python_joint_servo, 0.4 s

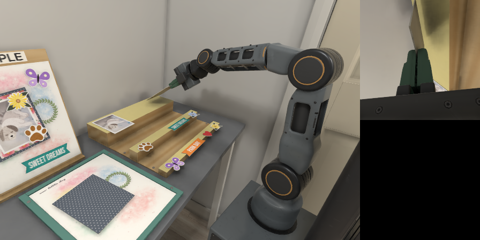R joints 8 -1 106 27 29 -125, 566 -26 155, 76 12 -64, -63 -10 -77, 0. Torso joints 192. Base. Camera 6 596 416, 57 -69 -45, -74 -66 8
arm.servo_j([0.132, -0.018, 1.845, 0.467, 0.501, -2.177])
arm.gripper.move(0.000)
torso.move(0.192)
base.move(0.000, 0.000, 0.000)

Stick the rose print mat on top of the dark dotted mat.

arm.servo_j([0.104, -0.078, 1.902, 0.430, 0.499, -2.128])
